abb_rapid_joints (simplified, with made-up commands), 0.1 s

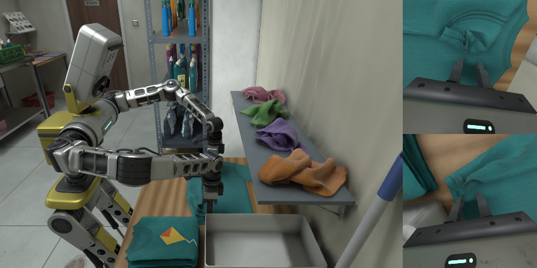R joints 101 31 -118 81 -75 72 -135, 507 -180 864, -4 0 -100, 1 100 0, 31. L joints 102 16 -120 72 -70 69 -142, 532 100 871, 0 0 -100, 17 98 0, 31. Torso joints 372. Base. Camera 497 -945 1559, -2 89 -45, 100 2 -1
T_ROB_R: MoveAbsJ [100.9,31.1,-117.6,81.2,-74.7,71.8,-134.8], v10, fine, tool0;
T_ROB_R: g_MoveTo 31.0;
T_ROB_L: MoveAbsJ [102.0,16.4,-120.3,71.5,-69.5,68.9,-141.7], v10, fine, tool0;
T_ROB_L: g_MoveTo 31.0;
Set_torso [371.7];
Set_base [0.0,0.0,0.0];

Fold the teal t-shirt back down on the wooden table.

T_ROB_R: MoveAbsJ [102.8,32.6,-118.4,86.1,-79.9,67.4,-130.1], v200, fine, tool0;
T_ROB_L: MoveAbsJ [104.9,18.5,-121.9,78.1,-74.7,62.7,-133.7], v300, fine, tool0;
Set_base [-0.1,0.0,0.0];
